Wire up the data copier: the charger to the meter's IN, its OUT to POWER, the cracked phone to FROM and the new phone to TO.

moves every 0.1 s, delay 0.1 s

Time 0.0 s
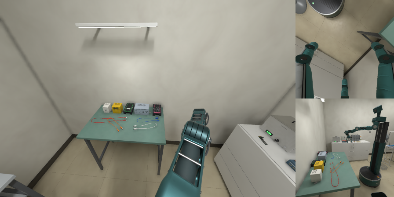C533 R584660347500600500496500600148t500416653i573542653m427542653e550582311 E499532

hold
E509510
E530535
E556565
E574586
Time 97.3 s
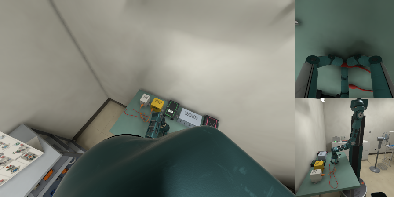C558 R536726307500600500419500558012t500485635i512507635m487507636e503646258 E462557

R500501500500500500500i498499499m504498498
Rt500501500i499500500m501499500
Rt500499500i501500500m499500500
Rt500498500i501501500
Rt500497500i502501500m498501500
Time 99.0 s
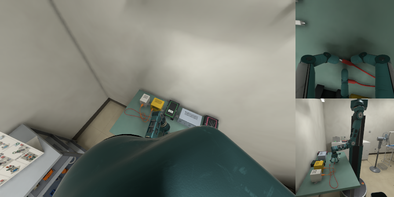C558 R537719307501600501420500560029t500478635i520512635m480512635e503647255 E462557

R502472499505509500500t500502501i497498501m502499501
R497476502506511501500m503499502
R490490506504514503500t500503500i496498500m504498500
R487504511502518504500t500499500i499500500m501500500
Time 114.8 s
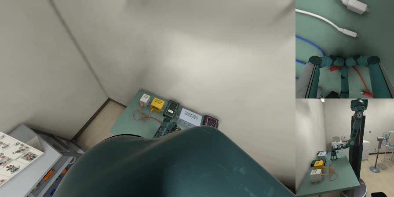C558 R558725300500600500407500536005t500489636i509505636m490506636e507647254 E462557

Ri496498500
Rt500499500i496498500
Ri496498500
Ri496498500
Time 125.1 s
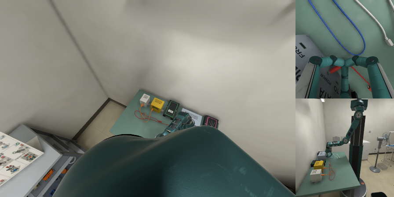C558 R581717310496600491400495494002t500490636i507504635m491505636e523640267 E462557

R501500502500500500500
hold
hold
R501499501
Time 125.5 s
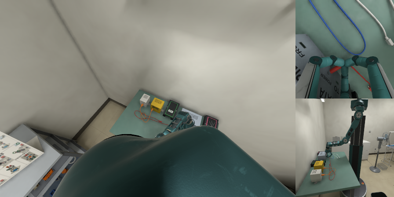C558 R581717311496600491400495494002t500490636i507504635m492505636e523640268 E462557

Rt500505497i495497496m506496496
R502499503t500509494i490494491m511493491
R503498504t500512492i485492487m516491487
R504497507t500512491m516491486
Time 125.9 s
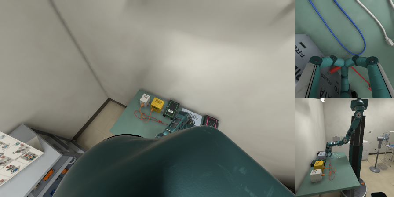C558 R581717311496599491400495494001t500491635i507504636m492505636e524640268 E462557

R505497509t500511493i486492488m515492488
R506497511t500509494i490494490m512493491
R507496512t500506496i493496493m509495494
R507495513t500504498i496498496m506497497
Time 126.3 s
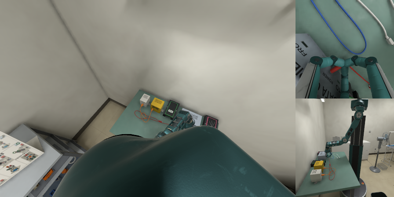C557 R582717312495599490400494494000t500491636i506503636m492505636e525638271 E462557

R507495514t500503499i497498497m505497498
hold
hold
hold
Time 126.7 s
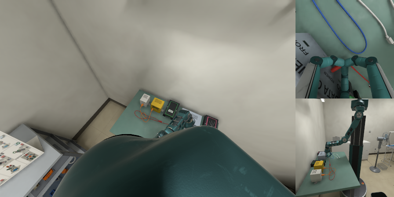C557 R582716313495599490400494494000t500491637i506504637m492504637e526638272 E462557

hold
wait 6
R505497509501500499500
R503498506500500500500t500504497m505497496
R502499503
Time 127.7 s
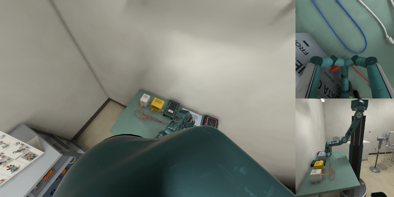C557 R582716313495599490400494495001t500491637i506504637m492505637e526638271 E462557

R500500501
R500500500t500501498i499499497m502499497
Rt500497500i504502499m497501499
Rt500494500i507504500m494503500
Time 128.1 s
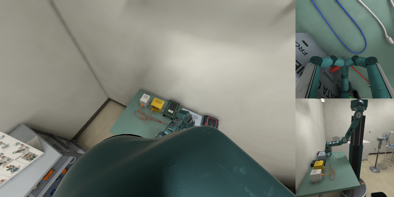C558 R581716312495599490400494494002t500490636i507504636m491505636e524639270 E462557

Rt500493501i507504501
Rt500494501m495503501
Rt500495501
Rm499500500
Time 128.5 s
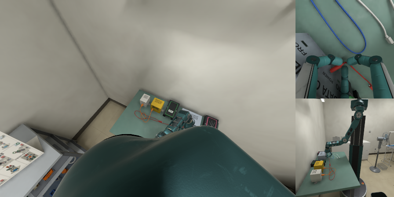C558 R581716312495599490400494495016t500483636i514508637m485508637e525639270 E462557

hold
R502499501501499499500
R502499501502499499500
R502499501503500498500
R501500501504500497500
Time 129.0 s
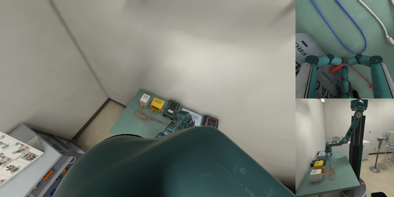C558 R581716312496600492400495494017t500482637i514508637m486508637e523640268 E462557

R500501501505500497500
R499501500505500498500t500500501
R499502500504500498500t500501500
R499503500503500498500t500502500
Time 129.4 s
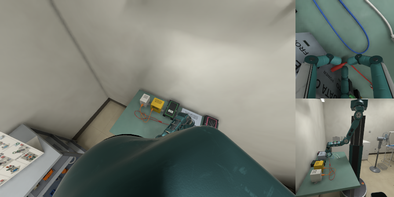C558 R581717312500600499400500495017t500482637i514508637m486508637e520642264 E462557

R499502500
hold
hold
R500500500t500503500i497499500m503499500
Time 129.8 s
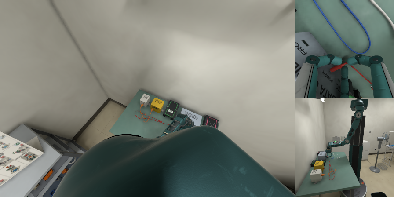C558 R581717312501600501400501495016t500483637i514508637m486508637e520642264 E462557

Rt500505500i496497500m504497500
R500500501t500505500
Rt500500499i495497500m505497500
Ri495497500m500500499
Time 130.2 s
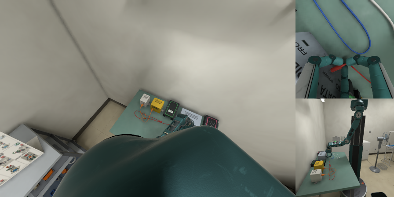C558 R581717312501600501400501495009t500487637i510506637m489507637e520642264 E462557

R500500500
Ri495497499
Ri494497499
Ri496498499
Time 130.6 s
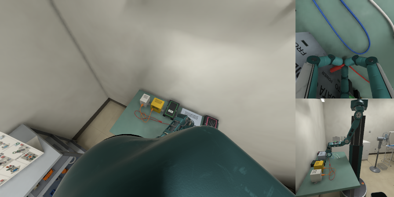C558 R581718312501600501400501495007t500485636i507504638m488507636e520642264 E462557

Rt500502499i496498496m503498498
Rt500505498i494496494m506497497
Ri493496494
hold
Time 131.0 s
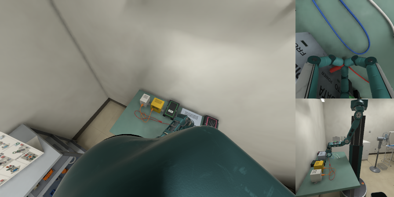C558 R581718312501600501400501495003t500489635i506504638m490506635e520642264 E462557

Rm504497498
Rt500503499
R502499503
Ri493496494
Ri492496494m505497497
hold
hold
R502499503
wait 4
R501499502
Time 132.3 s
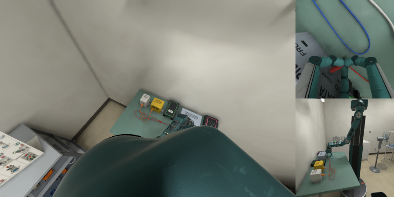C558 R581718312501600501400501495003t500489636i506504638m490506636e520642264 E462557

R501498501
hold
R502498502
R503498505
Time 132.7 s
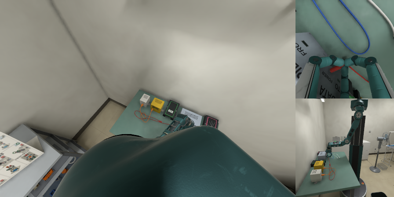C558 R581717312501600501400501495003t500489636i506504638m490506636e520642264 E462557

R505497508
R506496511
R508495514
R509495515
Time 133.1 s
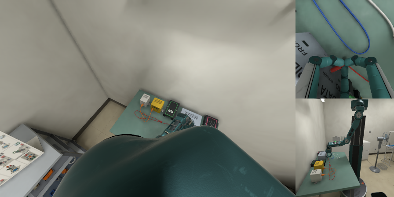C557 R582717313500600500400500495002t500490636i506504638m491505636e522641267 E462557

R509495516
hold
R507496513
hold
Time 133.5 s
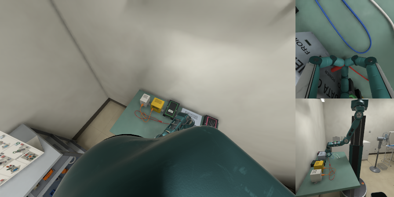C557 R583717314500600500400500495002t500490636i506504638m491505636e523641268 E462557

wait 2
R506497511
R505497509
R503498506
R500500502
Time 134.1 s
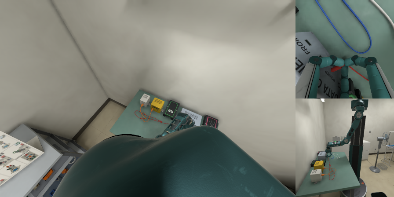C557 R582717314501600501400501495002t500490636i506504638m490505636e522641266 E462557

R499500500
R499501499t500503498
R499501499
hold
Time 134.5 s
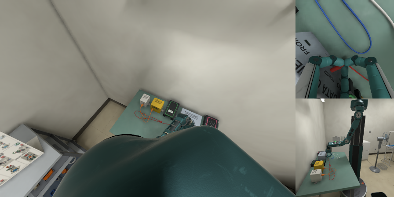C558 R582717312501600502400501495002t500489636i506504638m490506636e520642264 E462557

R499500499
Rt500502499i494496495m504498498
Rt500501499i495497496m503499499
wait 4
Rt500499500i498499497m501500499
Rt500496500i504502498m497502500
Rt500494501i508505499m495503501
Ri509505500m495503501
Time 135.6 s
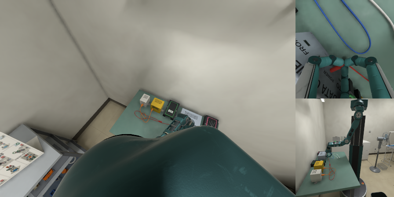C558 R582717312501600501400501495006t500486636i507504636m489506636e520642264 E462557

hold
hold
hold
hold
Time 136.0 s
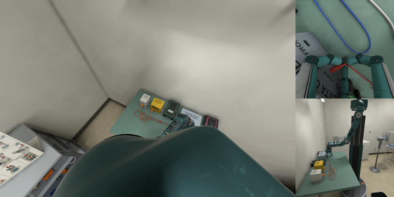C558 R582717312501600501400501495018t500483637i515509637m485509637e520642264 E462557

R500498500
R499494499
R498489498
R497485497t500502500i498499500m502499500
R493482495t500503499i497498498m503498499
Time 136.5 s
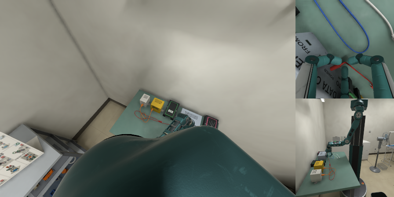C558 R581714312501600501400501495018t500483637i515509637m485509637e518643262 E462557

R487481495t500502500i498499500m502499500
R477486497500500501500
R468492500
R461500505499500502500
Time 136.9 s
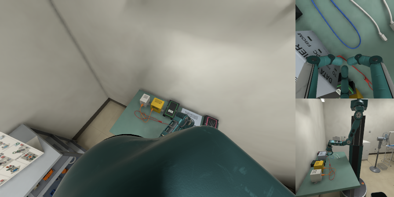C558 R574707310501600502400501495014t500485637i513508637m487508636e512645257 E462557

R458507510
R459514516
R463518521499500500500
R471520524
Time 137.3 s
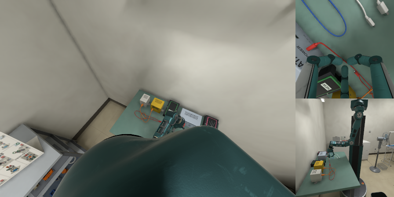C558 R557711315500600501400500495014t500485637i513508637m487508636e507646257 E462557

R480519523
R488515518
R494510511
R498504505
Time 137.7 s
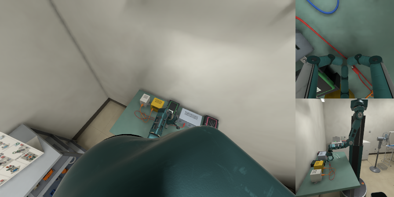C558 R549718323500600500400500495014t500485637i513508637m487508637e507645263 E462557

R499501501
hold
hold
hold
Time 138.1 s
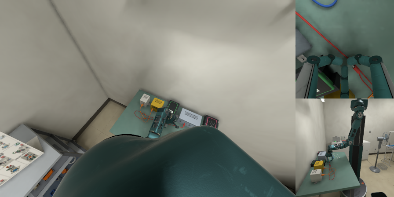C558 R549719324500600500400500495014t500485637i513508637m487508637e507644264 E462557

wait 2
R500501500
R501503500500500499500
R501507500
R500510500
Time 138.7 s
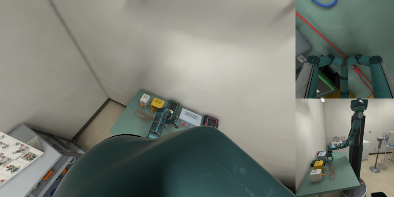C558 R549720324500600500400500495014t500485637i513508637m487508637e507644264 E462557

R500511499
R500511497500501500500
R499509490500503500500
R497506484500505500500
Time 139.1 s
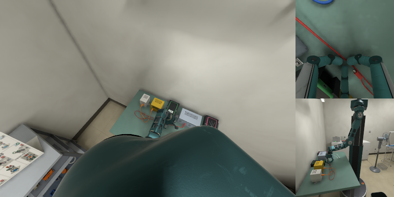C558 R549724323500600500400500496014t500485637i513508637m487508637e508644264 E462557

R495503478500507500500
R494501474500508500500
R494500473500508500500
R494499475500509500500
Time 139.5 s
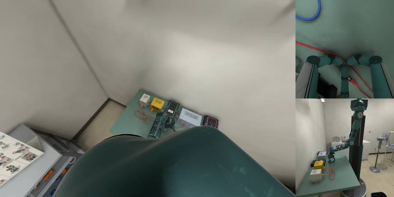C558 R547725314500600500400500506014t500485637i513508637m487508637e504647256 E462557

R495495479500510500500
R496491484500510500500
R498487492500510500500t500500499
R499485497500510500500
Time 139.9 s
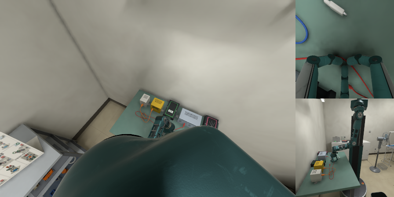C558 R545723306500600500402500520014t500485637i513508637m487508637e502648250 E462557

R500488500499507500500
R500492501499504500500
R500496501500502500500t500500501
hold
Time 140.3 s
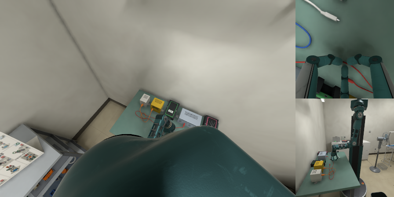C558 R545718305501600500404501529014t500485636i513508637m487508637e502648251 E462557

R500500500
hold
R500500501
R498499503500503500500
R496497507501506501500
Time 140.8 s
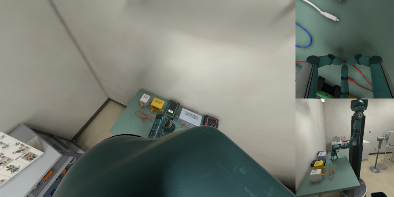C558 R545718306501600500404500529014t500485637i513508637m487508637e503647252 E462557

R493495514502511502500
R490494520503517502500
R487495524503522502500
R486497526502524503500
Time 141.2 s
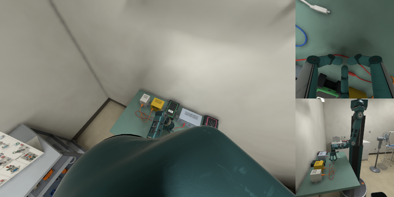C558 R542716312499600504412497547014t500485637i513508637m487508637e505646259 E462557

R485498527502526502500
R485500526501526502500
R486503524501526501500
R487504522500526500500
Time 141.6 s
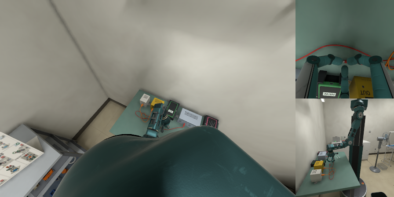C558 R535716323498600507436494576014t500485637i513508637m487508637e507641273 E462557

R488506518500524500500
R490507515499520500500
R493507510499514499500
R495504507500509499500
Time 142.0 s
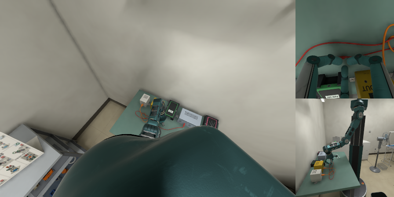C558 R530718330501600506463495593014t500485637i513508637m487508637e509635284 E462557

R498502503500504500500
hold
R500500500
hold
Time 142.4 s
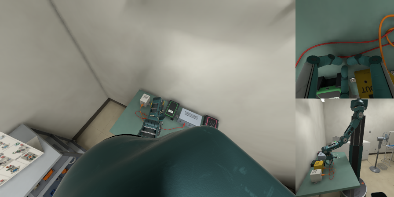C558 R530719332502600506468495595014t500485637i513508637m487508637e509634286 E462557

hold
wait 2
R500502499500501500500
R500505498501503500500
R500509497501504500500
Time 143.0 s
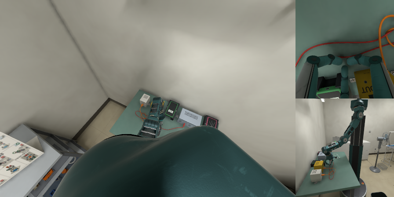C558 R529720331502600506469495595014t500485637i513508637m487508637e509634286 E462557

R499512496501503500500
R499511498501502500500
R500510499
R500507500
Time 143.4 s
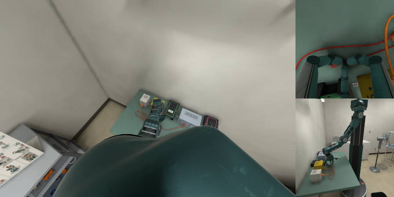C558 R529724330502600507473494596014t500485637i513508637m487508637e510633288 E462557

R500504500
R500503500
Rt500499501
hold
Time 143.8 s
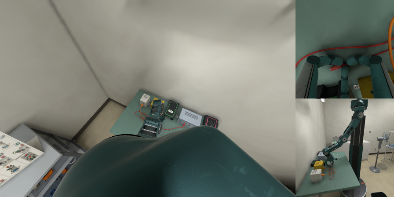C558 R530725331502600507473494596013t500486636i513507636m487508636e510632289 E462557

Rt500504501i497498500m504498500
Rt500501500i498499499m503498499
Rt500502499i495497497m505497497
Rt500502499i495497497m505497496
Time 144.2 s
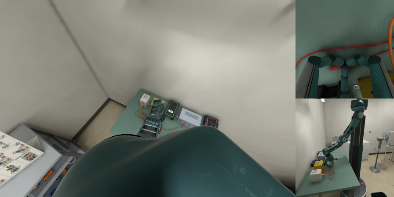C558 R530726331502600507473494596008t500488635i511506635m489506636e510632289 E462557

hold
hold
hold
R500501499t500501500
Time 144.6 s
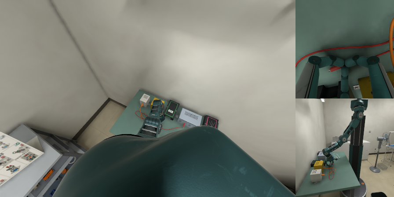C558 R530726330502600507473494596005t500489634i508505634m490506635e510632289 E462557

R501501499
hold
hold
Rm504497498
hold
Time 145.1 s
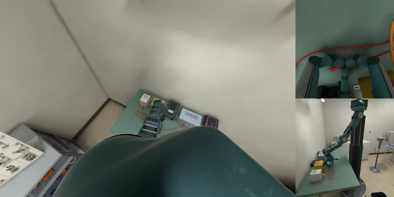C558 R530726330502600507473493596004t500490634i508505634m490506635e510632289 E462557

hold
R500499500
R500496499
R499491499500499500500t500501500i498499499
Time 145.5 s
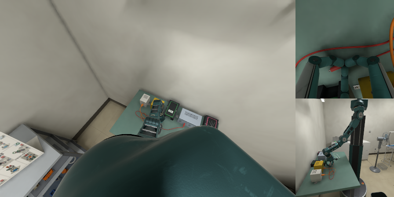C558 R530725330502600507473494596004t500489634i508505634m490506636e510633288 E462557

R498487498500497500500t500500501i499500500m502499499
R495484496500492500500
R492482493499486500500
R489484492499479499500
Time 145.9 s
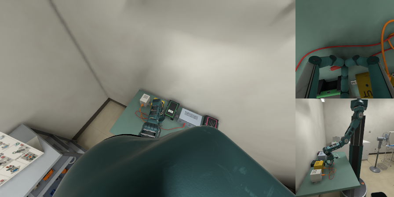C558 R528719329501600507462494592005t500489635i508505635m490506636e507638280 E462557

R488487493499474499500t500501500
R489490495498472499500i498499499m503498498
R491493499498471499500i499499500
R492495502498471499500
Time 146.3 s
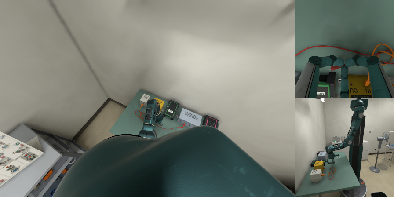C558 R523714327500600505430497571004t500489636i508505635m490506636e502642272 E462557

R493497504499471500500m503498499
R495498506499471500500
R496499508499471499500
R497502511499471499500
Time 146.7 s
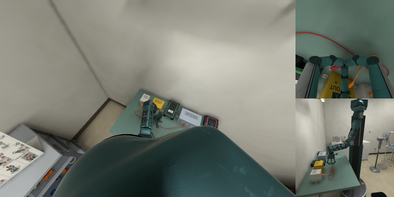C558 R521713329499600503406498535004t500489636i508505636m490506637e500643269 E462557

R498504514499472499500
R500506516499474499500
R501507516499477499500
R502506513499484500500
